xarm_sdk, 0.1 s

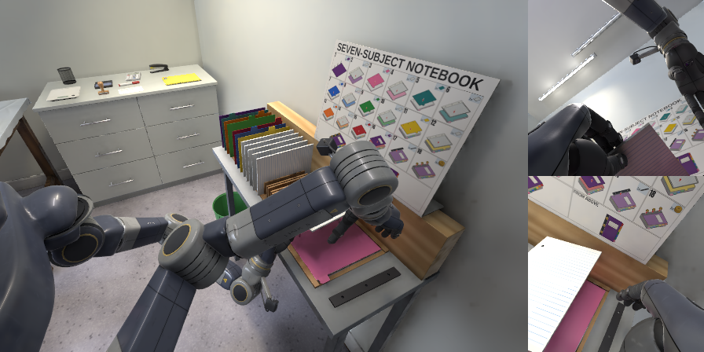R 612 -83 180, -9 20 -97, 99 -4 -10, 96, tips 15 -12 123, 21 106 124, 4 106 125, -13 107 122, -28 104 102. L 570 45 116, 95 0 31, 31 -16 -94, 0, tips 16 -41 124, 22 -55 125, 4 -53 124, -12 -53 121, -27 -55 109. Base. Camera 277 -320 594, 37 71 -60, 88 -47 -1
right.set_servo_cartesian([612.0, -82.5, 180.2, -174.0, -11.4, 86.8])
right.set_gripper_position(850)
right.move_thumb(14.9, -12.0, 123.1)
right.move_index(21.1, 105.7, 124.2)
right.move_middle(3.9, 106.3, 125.3)
right.move_ring(-12.5, 106.7, 121.6)
right.move_little(-28.1, 104.4, 102.2)
left.set_servo_cartesian([570.3, 45.4, 115.6, -71.7, -9.0, -92.7])
left.set_gripper_position(0)
left.move_thumb(15.6, -41.5, 123.9)
left.move_index(22.0, -54.7, 125.3)
left.move_middle(4.2, -53.4, 124.5)
left.move_ring(-11.7, -53.3, 120.9)
left.move_little(-26.9, -54.6, 108.5)
base.move(0.0, 0.0, 0.0)

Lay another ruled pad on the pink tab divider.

right.set_servo_cartesian([612.0, -82.3, 180.0, -174.0, -11.4, 86.8])
left.set_servo_cartesian([568.9, 16.8, 98.2, -70.8, 0.0, -92.3])
left.move_thumb(20.7, -80.8, 99.4)
left.move_index(18.9, -31.7, 113.3)
left.move_middle(4.9, -42.3, 118.7)
left.move_ring(-11.5, -51.2, 120.1)
left.move_little(-26.9, -54.3, 108.4)
